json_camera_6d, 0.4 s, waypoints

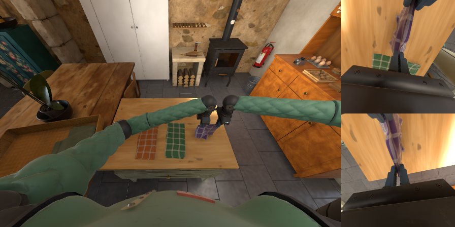R 322 75 794, -4 64 77, 0 -77 64, 10. L 213 74 796, 4 63 78, 0 78 -63, 3. Base. Head 0 50. Camera 1607, 0 -64 -77
{"right": {"position": [0.322, 0.075, 0.794], "rotation": [-0.999, -0.026, -0.027, 0.003, -0.770, 0.638], "gripper": 0.010}, "left": {"position": [0.213, 0.074, 0.796], "rotation": [0.999, -0.023, -0.036, -0.005, 0.777, -0.629], "gripper": 0.003}, "base": [0.000, 0.000, 0.000], "head": [-0.002, 0.872]}

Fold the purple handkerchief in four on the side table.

{"right": {"position": [0.323, 0.074, 0.794], "rotation": [-0.999, -0.022, -0.028, 0.000, -0.770, 0.637], "gripper": 0.005}, "left": {"position": [0.213, 0.074, 0.796], "rotation": [0.999, -0.025, -0.034, -0.002, 0.776, -0.631], "gripper": 0.005}, "base": [0.000, 0.000, 0.000], "head": [-0.002, 0.872]}
